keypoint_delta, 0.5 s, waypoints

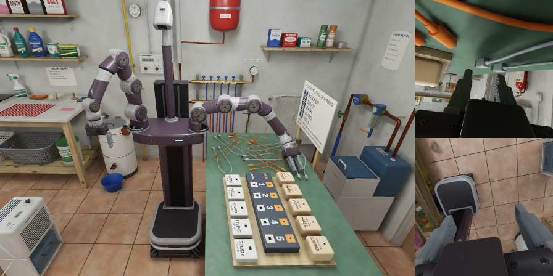R -557 628 1050, 0 100 0, -100 0 1, 94. L 523 780 1065, 24 58 -78, 95 0 30, 36. Base. Camera 823, 1 48 88, 100 -1 0

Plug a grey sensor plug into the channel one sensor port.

R500500500500500500500500500 L504522481494499500509500504 B500500500
